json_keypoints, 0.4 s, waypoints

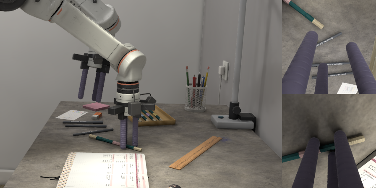R 723 39 12, 2 -1 -100, 98 -17 2, 28. L 615 149 126, -17 -20 -97, -96 -18 20, 50. Camera 622 -1077 409, 12 97 -21, 99 -11 3
{"right": {"points": [720.5, 40.2, 132.3, 699.4, 43.1, 11.9, 746.2, 34.8, 12.9]}, "left": {"points": [635.1, 172.3, 242.2, 581.2, 142.4, 133.4, 648.7, 155.0, 119.1]}}

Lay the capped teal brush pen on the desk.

{"right": {"points": [720.7, 41.1, 137.7, 699.7, 43.9, 17.2, 746.5, 35.7, 18.2]}, "left": {"points": [634.9, 172.2, 242.3, 581.1, 142.3, 133.4, 648.7, 155.0, 119.2]}}
